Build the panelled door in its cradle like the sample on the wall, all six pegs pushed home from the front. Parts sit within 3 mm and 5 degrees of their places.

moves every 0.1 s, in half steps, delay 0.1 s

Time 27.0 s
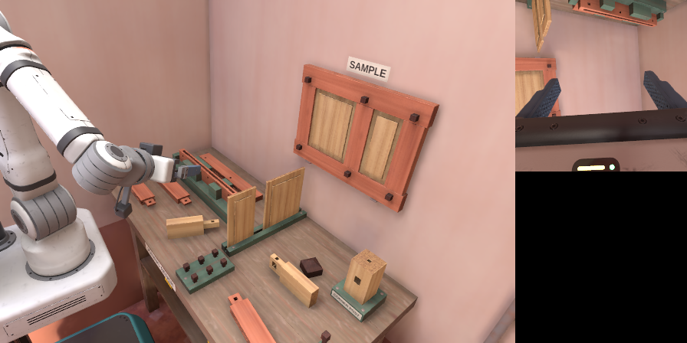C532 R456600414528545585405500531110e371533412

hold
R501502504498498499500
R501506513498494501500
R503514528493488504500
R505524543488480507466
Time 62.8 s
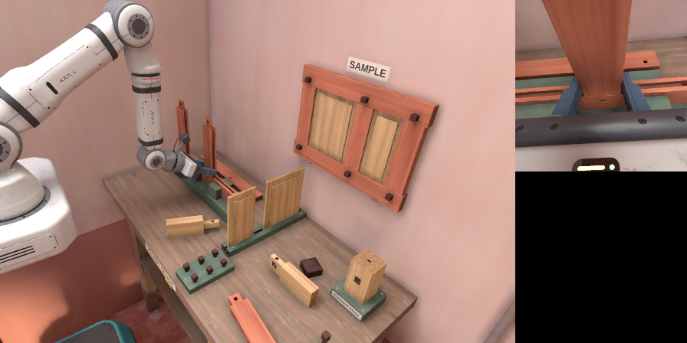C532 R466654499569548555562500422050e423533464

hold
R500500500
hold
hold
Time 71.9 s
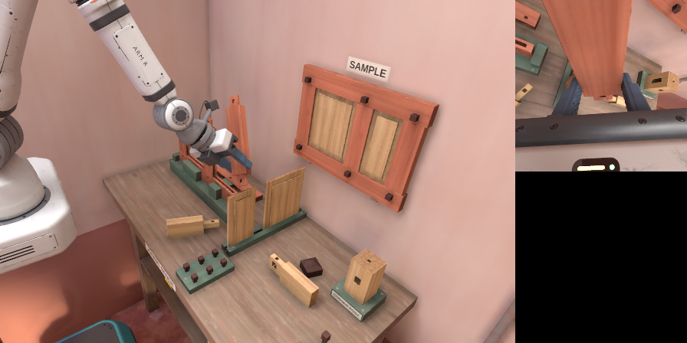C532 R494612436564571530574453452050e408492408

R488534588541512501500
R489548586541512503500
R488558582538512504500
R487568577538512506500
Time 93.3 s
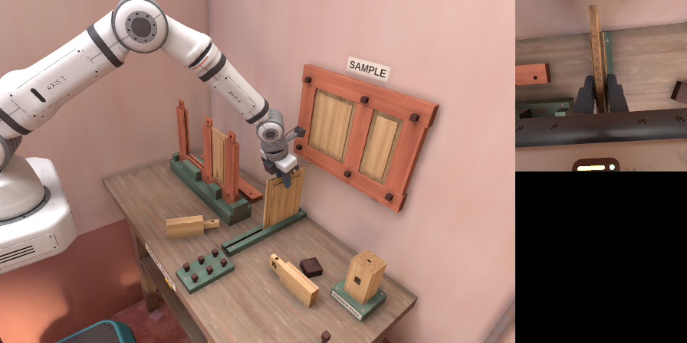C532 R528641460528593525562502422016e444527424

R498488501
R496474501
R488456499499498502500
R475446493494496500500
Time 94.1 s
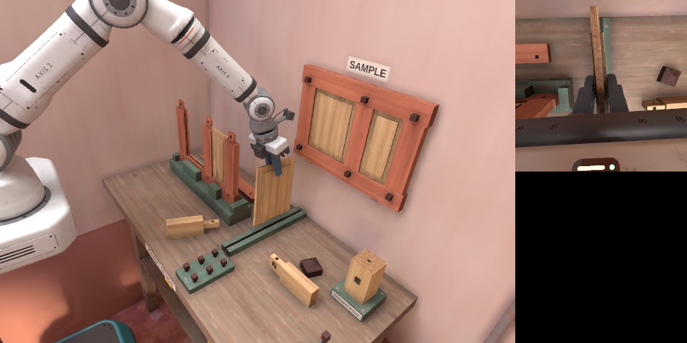C532 R517628457527595512567490426016e435516424

R430424491470476488500
R436416505475472485500
R446404523480472484500
R453398535485472486500
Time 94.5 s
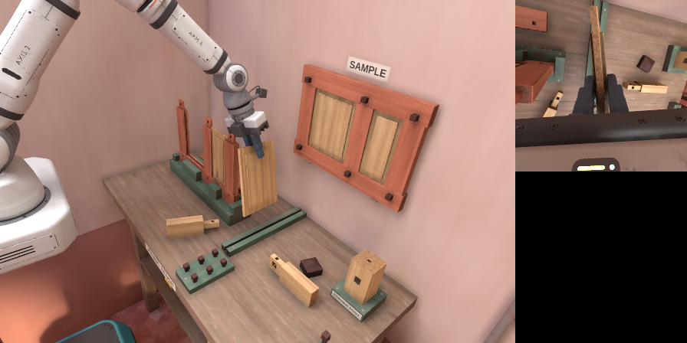C532 R504613456535593499576470443016e419502425

R460398547491472489500
R462400554496472493500
R467402561500472494500
R467402566504472495500
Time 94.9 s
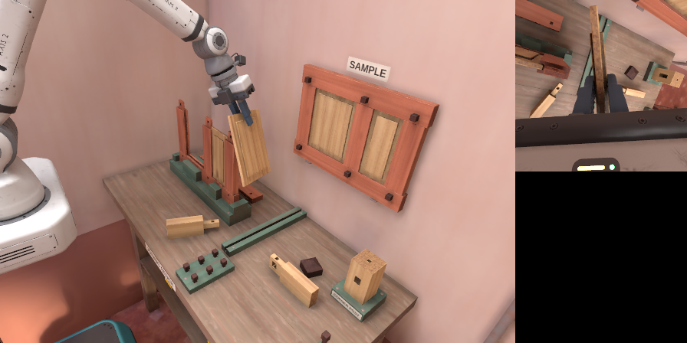C532 R496595464541591500583463458016e404493423

R465406567505474495500
R461406568507474498500
R456408569509472498500
R454408568508470500500
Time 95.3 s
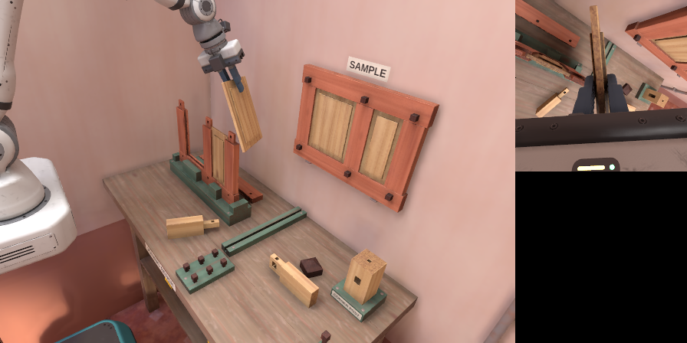C532 R489576477543590511588461473016e394489421

R450414567509468505500
R447418566512464509500
R447426564513464514500
R448434560512464516500
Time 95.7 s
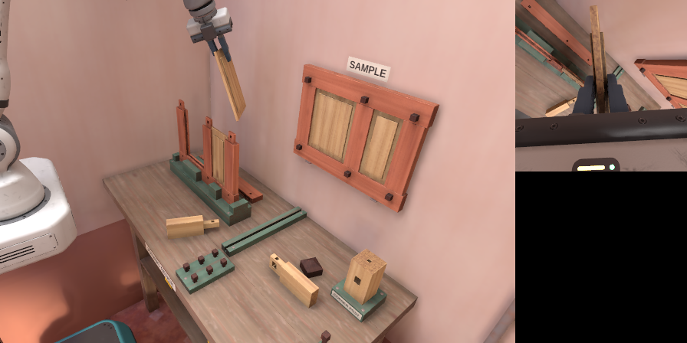C532 R477557493533590529594467494016e388487419

R449448557510464515500
R452458555510464515500
R453470549508464515500
R454482546508464515500
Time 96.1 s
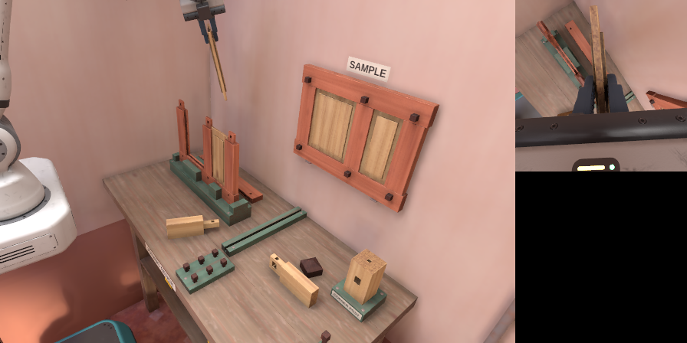C532 R467546505513590541596478517016e388487420

R455500542506464516500
R456514540504464516500
R459532536500464516500
R460546531498464516500
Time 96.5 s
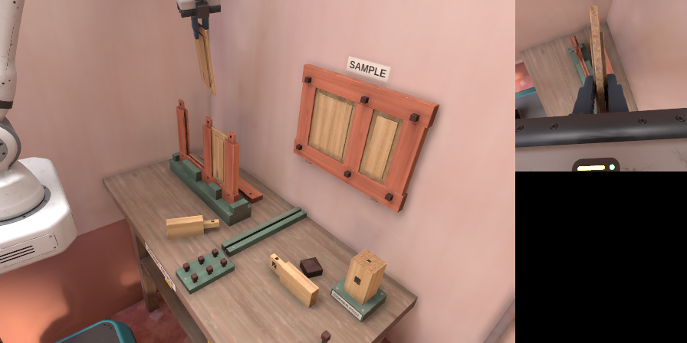C532 R459546512495589545592486538016e392489425

R465558523495466517500
R468562518494472515500
R478552511495482509500
R486536505498490506500
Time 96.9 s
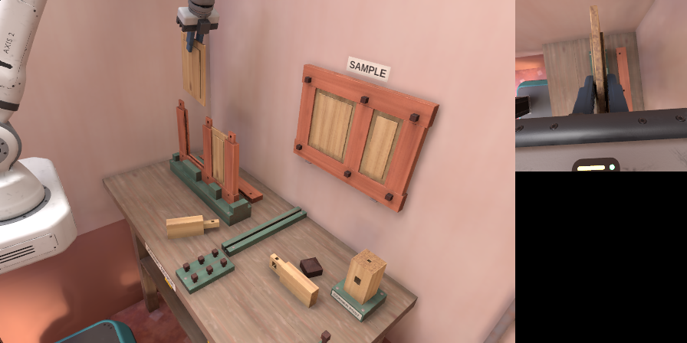C532 R450559518473589537580499560016e399494432

R494514498
R499504498
hold
hold
R501500496499500498500
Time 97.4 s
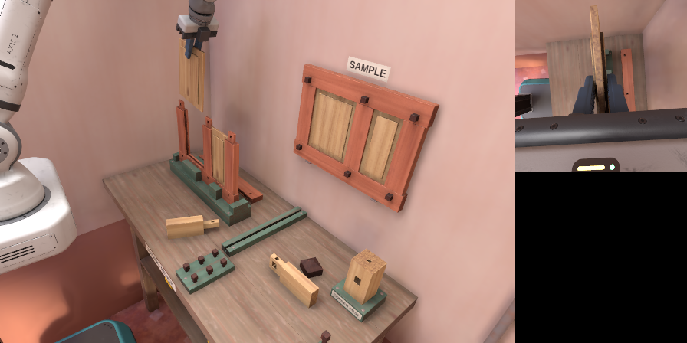C532 R449563518471588537578500562016e400495434

R502502492495498495500
R502504492495498495500
R502504492495500496500
R504502495
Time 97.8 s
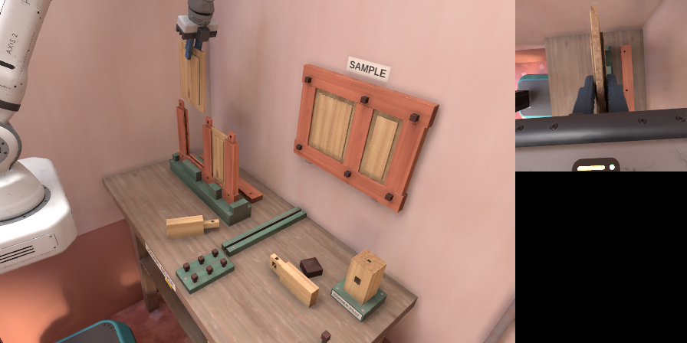C532 R450563517473590534578500563016e400495434

R501500496498500499500
hold
hold
hold
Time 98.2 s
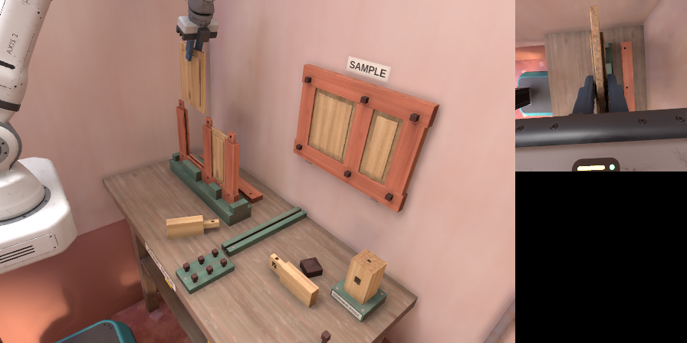C532 R450564517474591533578500563016e400495434

hold
R500500500499500498500
R498500499495500495500
R498502501495500495500
R498502501495500495500
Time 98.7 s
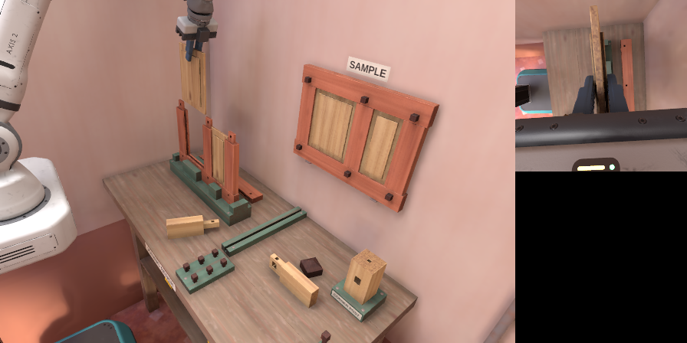C532 R450564517476592531578500563016e399495434

R498508499
R499516498
R501524498
R501530498
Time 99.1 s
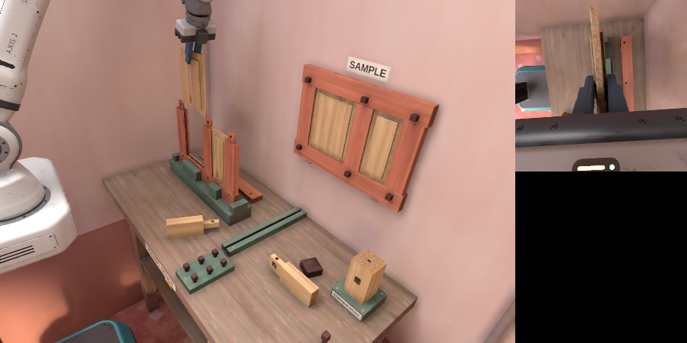C532 R450567517478593529578499563016e399495435

R500528500
R498520499
R500512500
R500510500
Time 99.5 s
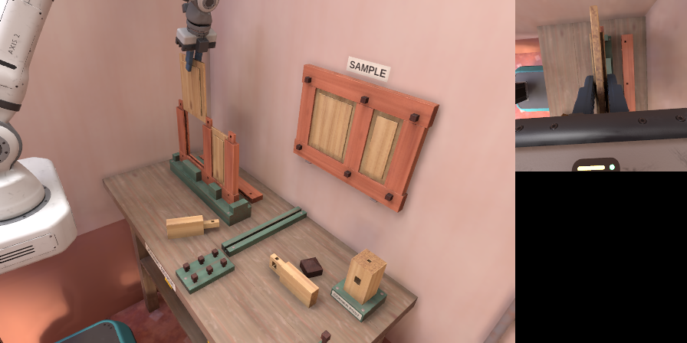C532 R450573517478593529578499563016e400496436

R500514500
R499514498
R499510498
hold
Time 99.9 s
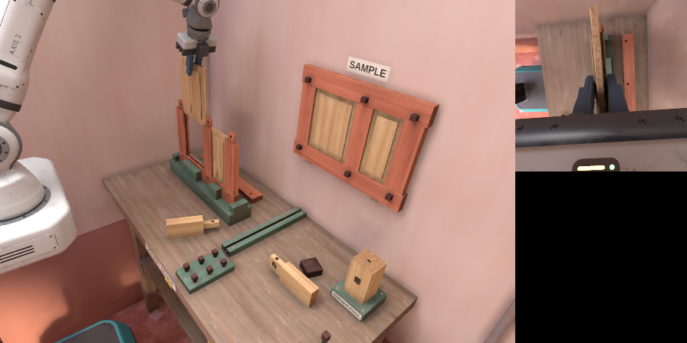C532 R450576517477593529578499563016e400496436

hold
R500508500
R500520500
R500542500
R500558500
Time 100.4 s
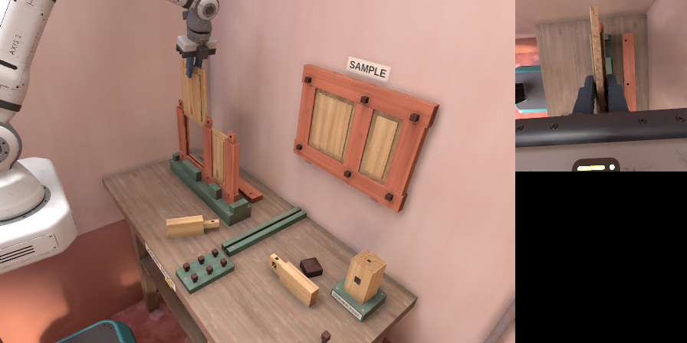C532 R450578517478593529578499562016e401497437

R500574500
R501580498
R501586498
R501584498
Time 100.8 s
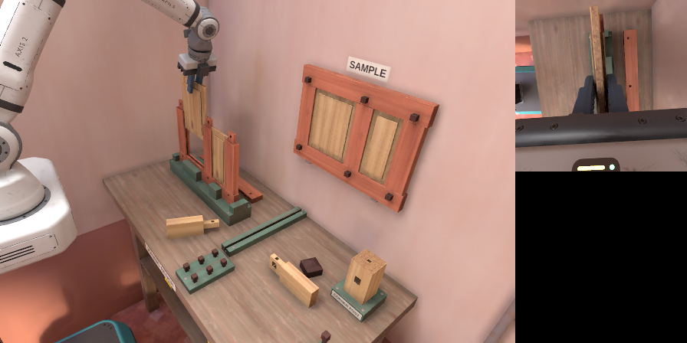C532 R450592517477593529578499563016e404499440

R501584498
R500580500
R498568499
R498552499
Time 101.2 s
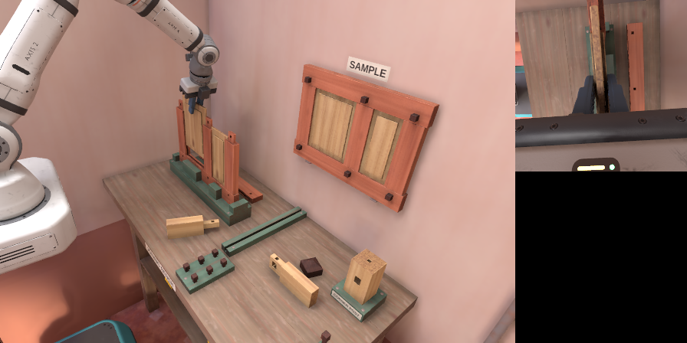C532 R450610517477593529578499563016e409505445

R499534498
R501522498
R501516498
R500512500
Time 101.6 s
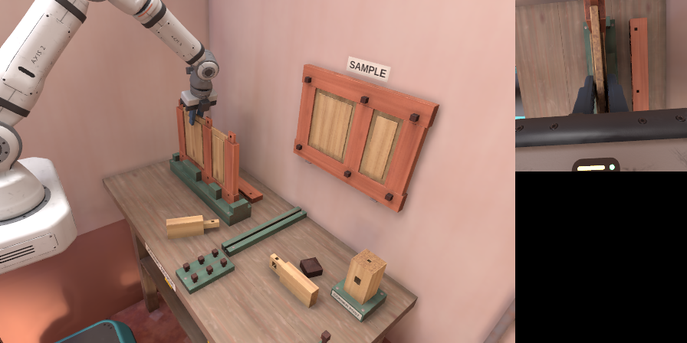C532 R450619517477593529578499563016e411508447

R500508500
hold
hold
R500504500498500499510
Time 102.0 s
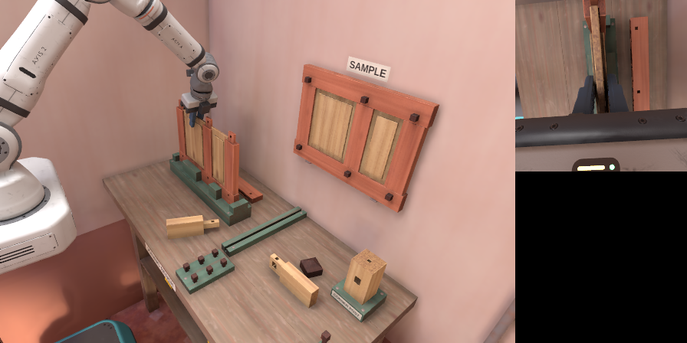C532 R450620517477593529578499563016e412509448

R500504500498500499508
hold
hold
R498492499500500500512
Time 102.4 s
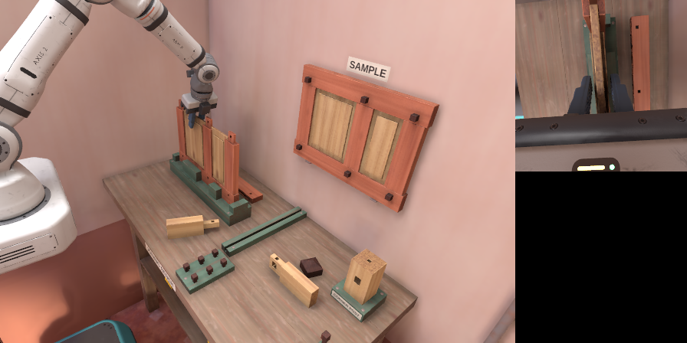C532 R450621517477593528578500562024e412509448

R498482499
R500462500
R500440500
R505422504499492496500
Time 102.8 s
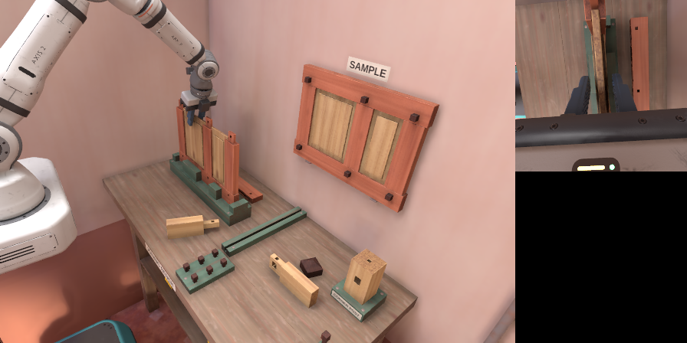C532 R450617517478593528578500563033e411507447

R512416508496478491500
R520424512492472485530
R527444514486472482500
R533470515481476478500
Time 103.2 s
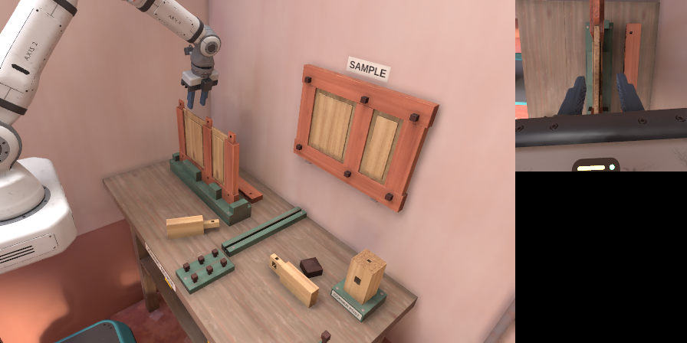C532 R452602518480595524570497571044e407504445

R538494519477482477500
R544518520474492474500
R547536523474502474500
R547556523475512477500
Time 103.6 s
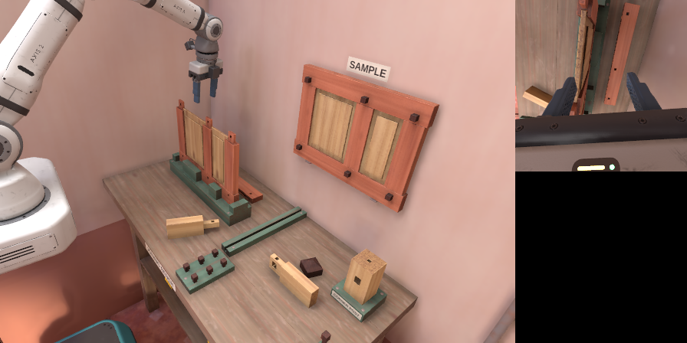C532 R460599522494600507560498580066e408508451

R546576521478522482500
R543592518485524488500
R536600518492522492500
R531604515499518496500
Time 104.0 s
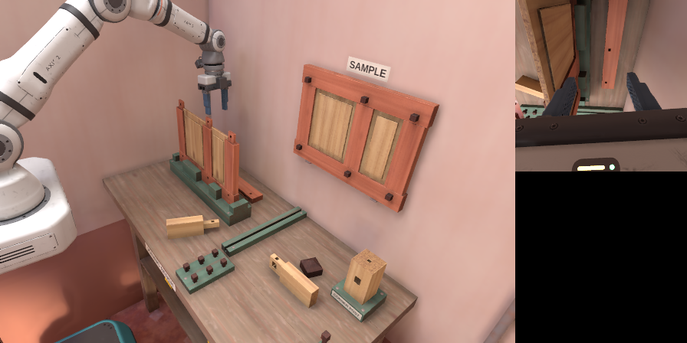C532 R469613526506599491569502572066e413522463

R523606513504514501500
R520608510507510504500
R516608509511506505500
R511610507511504505500
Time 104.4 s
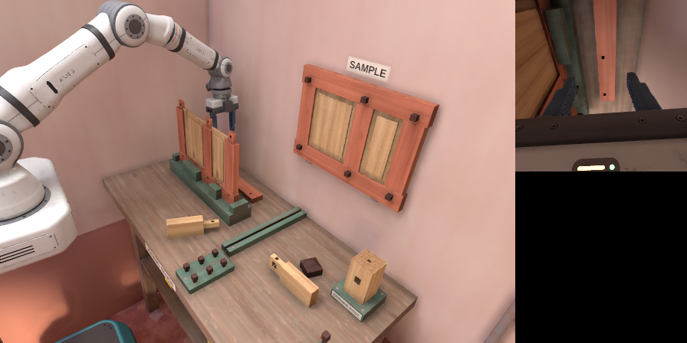C532 R474632529506599491576502565066e420536469

R509610505511504505500
R505604504509502505500
R504592501505502504500
R500572500503500503500
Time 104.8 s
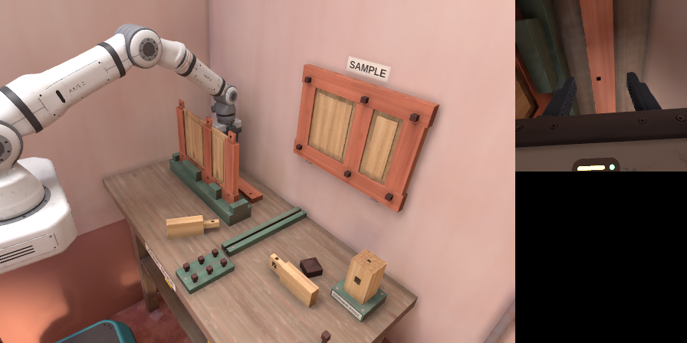C532 R477657530501600498578500562066e425549472

R500548500502500501500
R500526500
hold
hold
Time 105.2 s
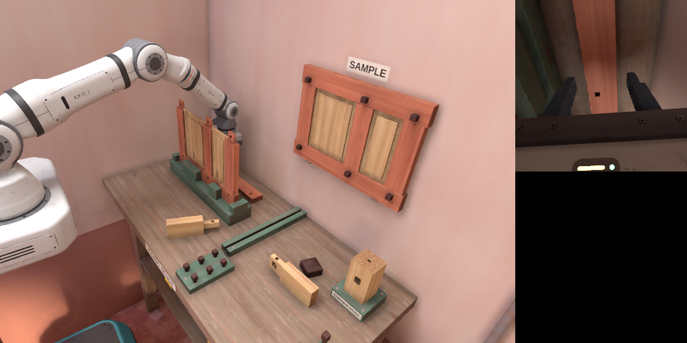C532 R477668530500600499578500562066e427557473

hold
hold
hold
R501508498
R501518498
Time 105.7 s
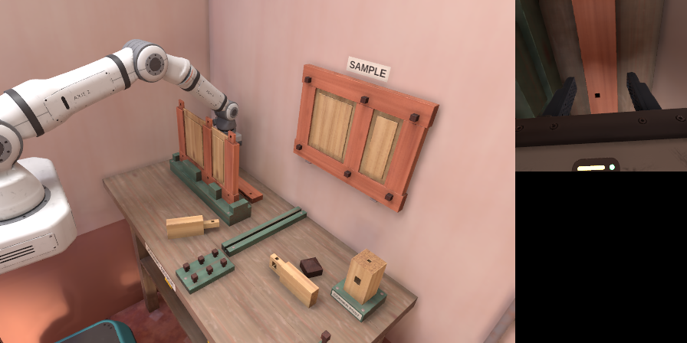C532 R477669531500600499578500562066e427557473

R501530498
R501534498
R501532498
R501522498
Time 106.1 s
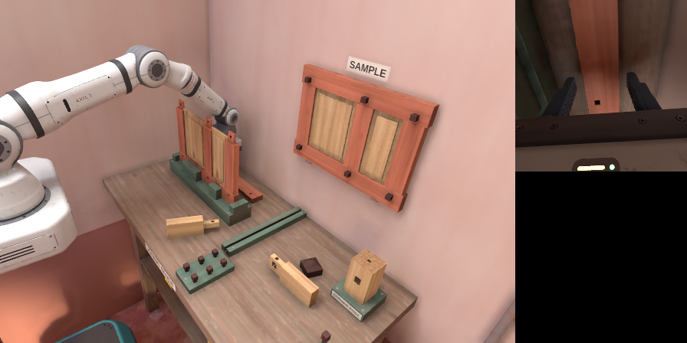C532 R477675530500600499578500562066e428561474

hold
hold
hold
R500500500500500500460
R500500500500500500460
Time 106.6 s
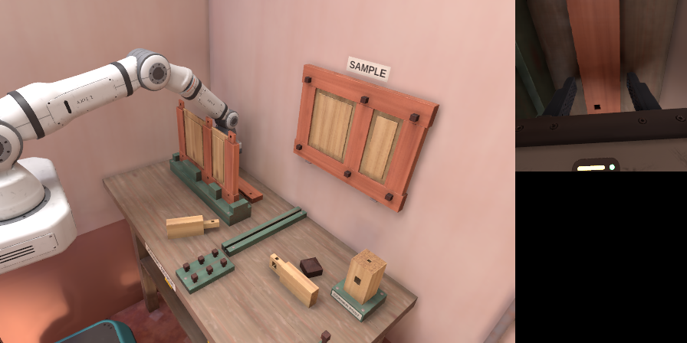C532 R477677530500600499578500562066e428563474

R500500500500500500460
R500500500500500500460
R500500500500500500460
R500500500500500500490
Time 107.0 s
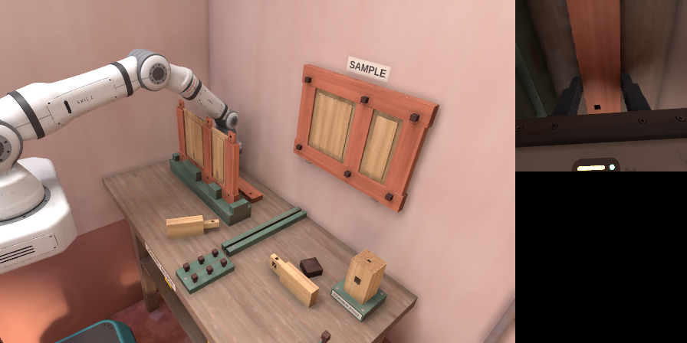C532 R477677530500600499578500562050e429563474

R500500500500500500490
R500500500500500500490
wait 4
R499488502
R499472502502500499500
R503442505507500496500
R503416505510500492500
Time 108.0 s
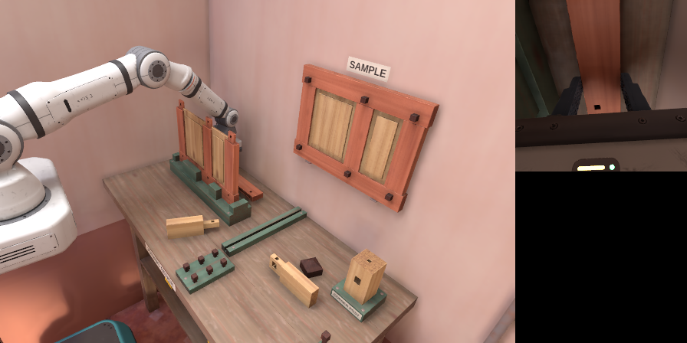C532 R477674530501600500578499562050e428561474

R505392505513498489500
R504384507518498488500
R504380507523498485500
R505378505524498482500
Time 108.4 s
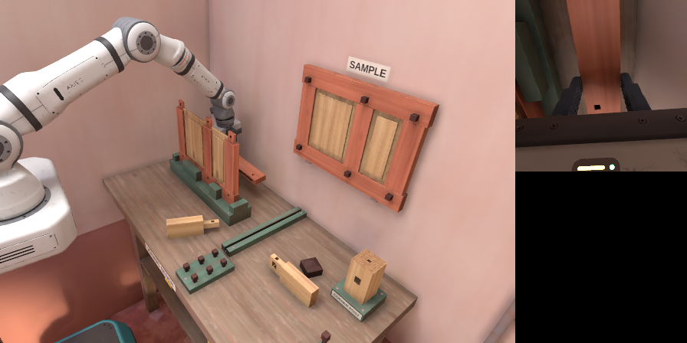C532 R478653532508599512577486562050e425543469

R501378502527498478500
R498378499529498477500
R493384494530498475500
R491388489528500473500
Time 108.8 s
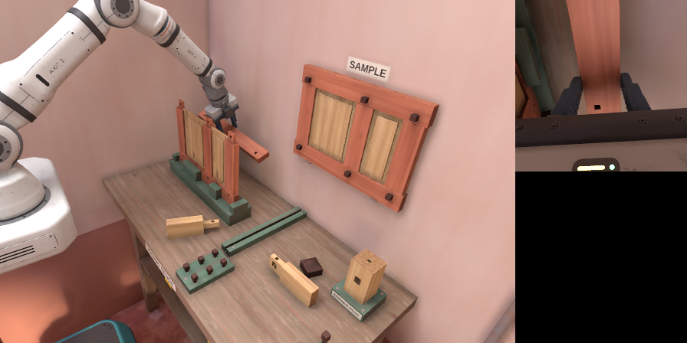C532 R479629532523592531572463558050e417522460

R484394483528500473500
R479398478527500470500
R477406471527500470500
R475412470525502470500
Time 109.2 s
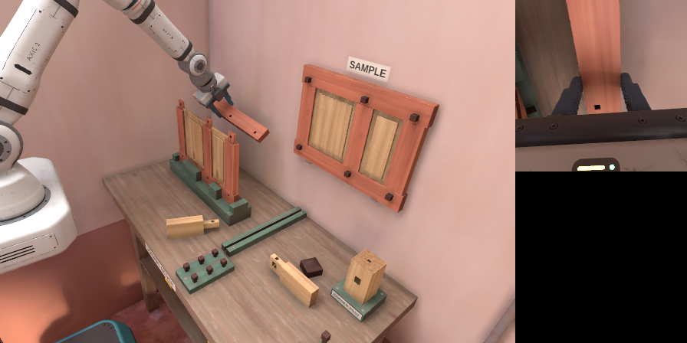C532 R475608528540578548562438548050e406505448

R474418466525504470500
R473424462524506467500
R471434461522506467500
R469444462522506467500
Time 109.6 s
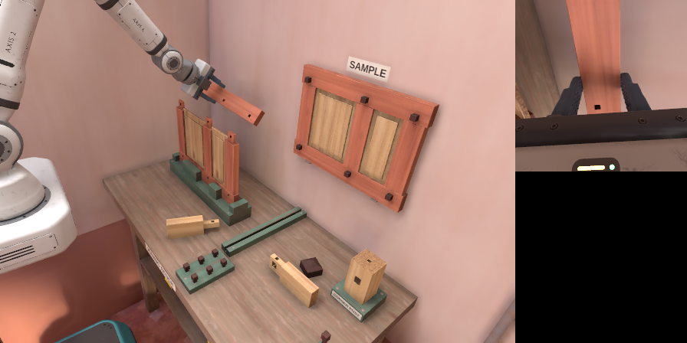C532 R471594522555561558550421536050e395494437

R469456462522508467500
R469464460522508467500
R473478462522508467500
R475492464522506467500
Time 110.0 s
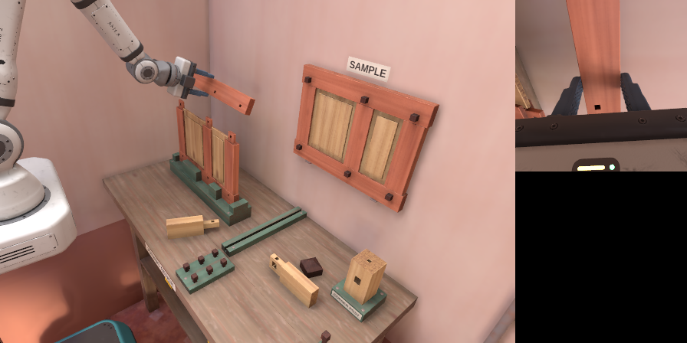C532 R463583513571534562528406519050e388490432

R479514469519506468500
R480530476518506472500
R485546479515504477500
R488552484512502480500
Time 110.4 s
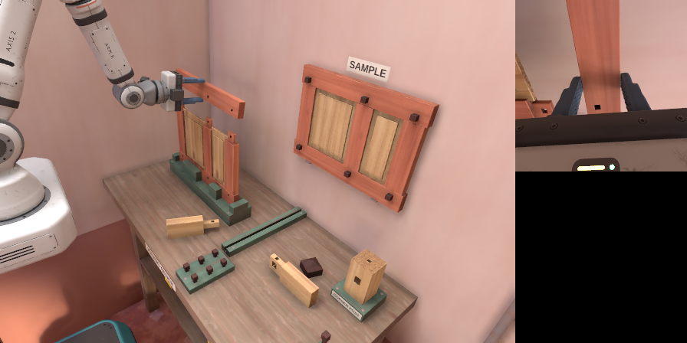C532 R460586508578512562510401507050e392495440

R492546490508502486500
R493534494
R497516497503500497500
hold
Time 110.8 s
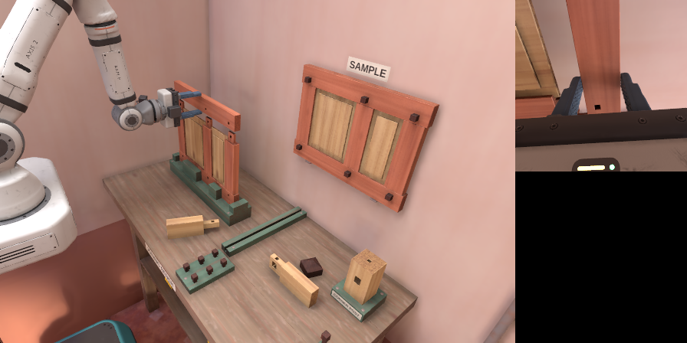C532 R458596505579501561501400501050e399504452

hold
hold
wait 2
R499502498
R499508498
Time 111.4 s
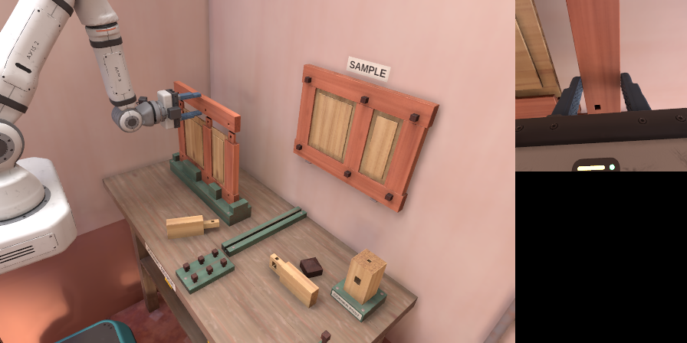C532 R458596505579500561500400500050e400505453

R501510498
R500510500
R500510500
R498508499
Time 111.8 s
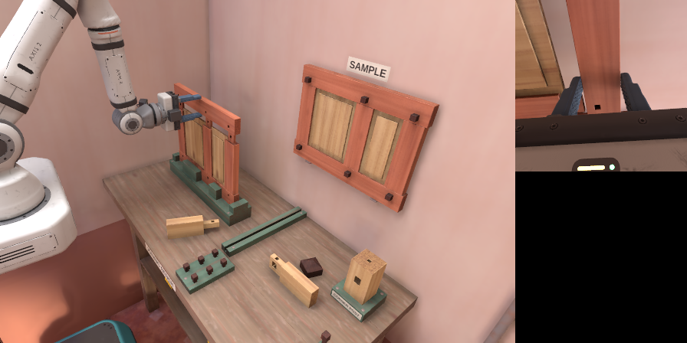C532 R458598505579500561500400500050e401507454

R500506500
R500506500
R500510500
R501512498
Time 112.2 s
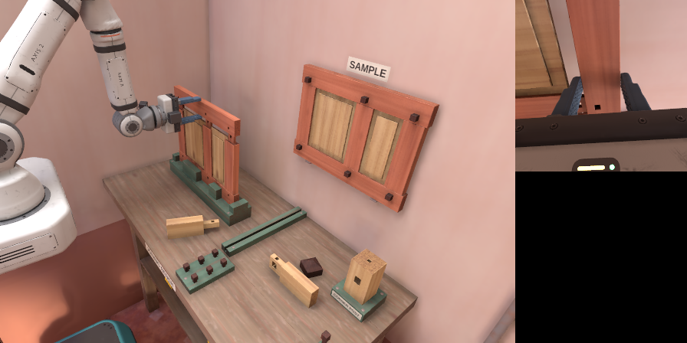C532 R458600505579500561499400501050e402508456

R501512498
R501510498
R498504499
hold
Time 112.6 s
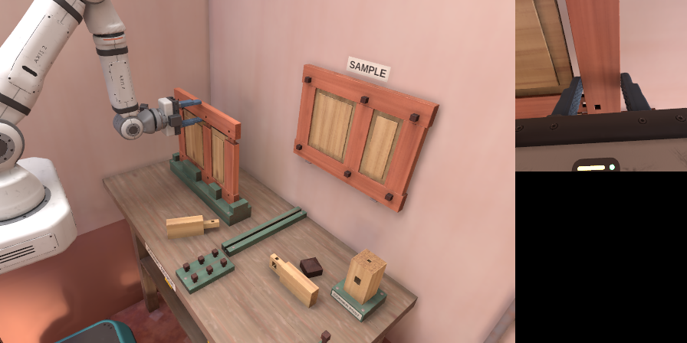C532 R458602505579500561500400500050e403510457

hold
hold
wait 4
R500504500
R500510500
